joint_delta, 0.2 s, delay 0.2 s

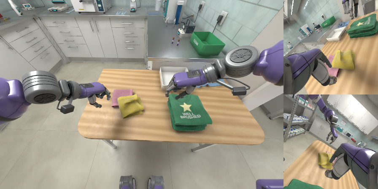R joints 152 62 -144 120 -30 31 106, 407 -133 988, 4 24 -97, 13 96 24, 17, tips 15 25 124, 15 69 125, 6 44 74, -10 40 66. L joints 86 77 -75 134 60 -47 27, 414 180 933, 4 -5 -100, -79 61 -6, 21, tips 15 -22 124, 15 -72 125, 6 -44 75, -10 -40 66. Torso joints 433. Base. Head 0 52. Camera 161 0 1309, 62 0 -78, 0 -100 0

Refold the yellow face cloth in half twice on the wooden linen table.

R500500500500500500499499t500500500i500499500m500500500r500500500 L498357513510345291768505t500503500i500496500m499500500r501500500 B500500500
